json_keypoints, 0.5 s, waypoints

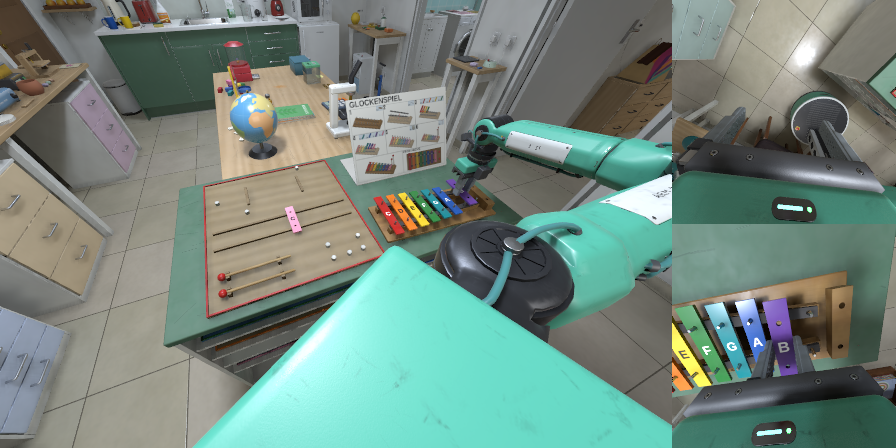R 217 -782 79, 0 0 -100, -48 -88 0, 27. L 442 445 319, 0 0 -100, 0 -100 0, 110. Base. Head -46 48. Camera 106 -58 581, 46 -48 -75, -72 -69 0
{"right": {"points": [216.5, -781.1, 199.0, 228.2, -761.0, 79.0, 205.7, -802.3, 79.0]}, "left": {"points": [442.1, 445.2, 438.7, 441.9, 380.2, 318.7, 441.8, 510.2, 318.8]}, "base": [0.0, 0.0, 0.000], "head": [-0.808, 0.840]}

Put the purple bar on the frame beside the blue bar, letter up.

{"right": {"points": [218.2, -781.3, 190.3, 222.0, -772.8, 70.2, 212.3, -790.7, 70.4]}, "left": {"points": [442.2, 445.1, 438.7, 442.2, 380.1, 318.7, 442.0, 510.1, 318.7]}}
